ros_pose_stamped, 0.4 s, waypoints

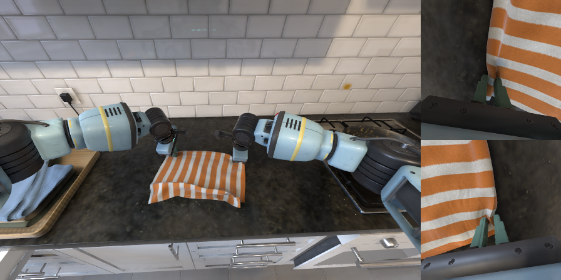R 567 -106 929, 29 0 -96, 95 -13 28, 14. L 599 151 930, 28 -7 -96, -95 13 -29, 15. Base. Head 0 42. Camera 143 0 1410, 74 0 -67, 0 -100 0
right_pose: {position: {x: 0.5672, y: -0.1063, z: 0.9291}, orientation: {x: 0.742, y: 0.655, z: 0.110, w: 0.094}}
right_gripper: {position: 0.0141}
left_pose: {position: {x: 0.5991, y: 0.1514, z: 0.9297}, orientation: {x: -0.648, y: 0.747, z: -0.122, w: 0.083}}
left_gripper: {position: 0.0149}
base: {forward: 0.0000, left: 0.0000, turn_left: 0.000}
head: {pan: 0.001, tilt: 0.732}

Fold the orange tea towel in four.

right_pose: {position: {x: 0.5651, y: -0.1050, z: 0.9276}, orientation: {x: 0.738, y: 0.658, z: 0.113, w: 0.102}}
right_gripper: {position: 0.0000}
left_pose: {position: {x: 0.5960, y: 0.1512, z: 0.9290}, orientation: {x: -0.648, y: 0.746, z: -0.129, w: 0.084}}
left_gripper: {position: 0.0041}
